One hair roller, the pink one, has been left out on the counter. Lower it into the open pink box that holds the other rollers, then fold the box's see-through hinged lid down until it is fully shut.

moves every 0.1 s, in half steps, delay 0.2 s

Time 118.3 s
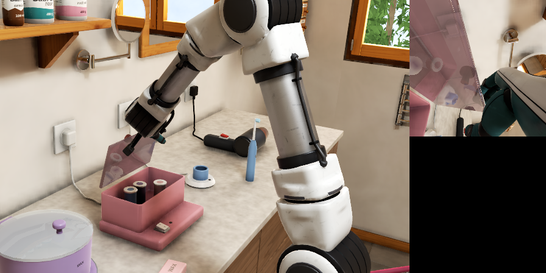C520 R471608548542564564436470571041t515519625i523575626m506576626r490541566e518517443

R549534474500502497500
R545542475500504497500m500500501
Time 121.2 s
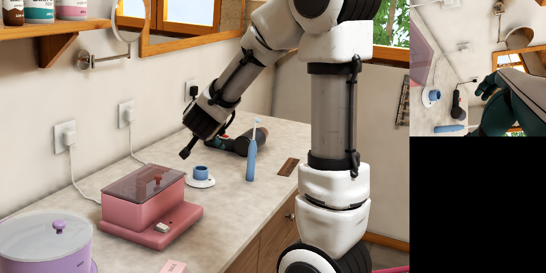C520 R505602534548563561441471576071t515504625i524590625m506589625r490541566e542510427

hold
hold
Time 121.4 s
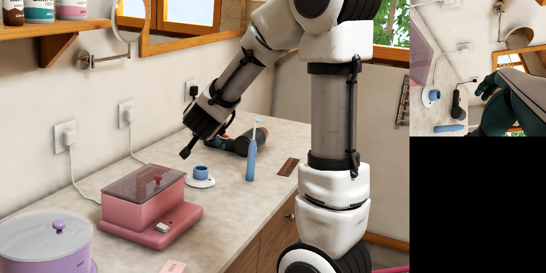C520 R505602534548563561441471576071t515504625i524590625m506589625r490541566e541510427

hold
hold
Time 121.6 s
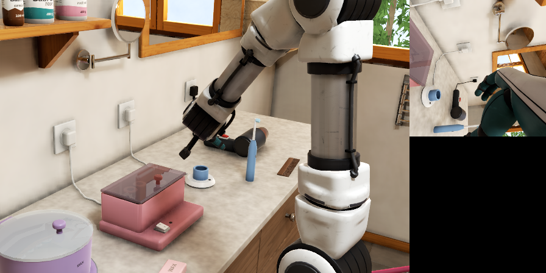C520 R505602534548563561441471576071t515504625i524590625m506589625r490541566e541510427

hold
hold
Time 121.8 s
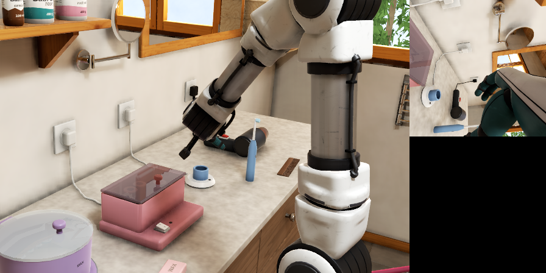C520 R505602534548563561441471576071t515504625i524590625m506589625r490541566e541510427

hold
hold
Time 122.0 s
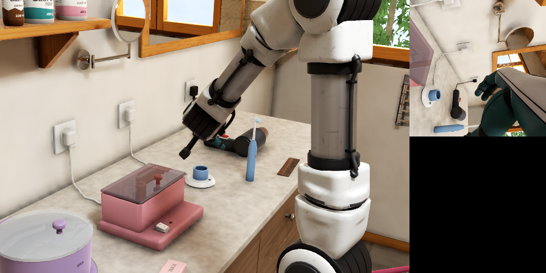C520 R505602534548563561441471576071t515504625i524590625m506589625r490541566e541510427

done
